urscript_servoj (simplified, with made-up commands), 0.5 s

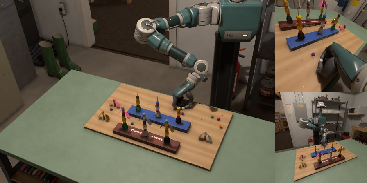R joints 95 57 -120 126 -139 92 -20, 486 -252 9, 35 9 -93, 25 -97 0, 3, tips 18 32 107, 19 57 109, 6 43 74, -10 40 66, -22 39 60. Torso joints 622. Base. Camera 1659 -248 1054, -77 -14 -62, -13 99 -6
servoj([1.6578, 0.9967, -2.0887, 2.1969, -2.4229, 1.6065, -0.3520])
rq_move(246)
set_thumb([0.018, 0.032, 0.107])
set_index([0.019, 0.057, 0.109])
set_middle([0.006, 0.043, 0.074])
set_ring([-0.010, 0.040, 0.066])
set_little([-0.022, 0.039, 0.060])
set_torso([0.622])
set_base([0.000, 0.000, 0.0000])

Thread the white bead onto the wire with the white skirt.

servoj([1.7571, 1.0775, -2.0421, 2.1904, -2.3461, 1.6042, -0.4968])
rq_move(253)
set_thumb([0.018, 0.034, 0.105])
set_index([0.019, 0.054, 0.106])
set_middle([0.006, 0.043, 0.069])
set_ring([-0.010, 0.040, 0.062])
set_little([-0.021, 0.039, 0.055])
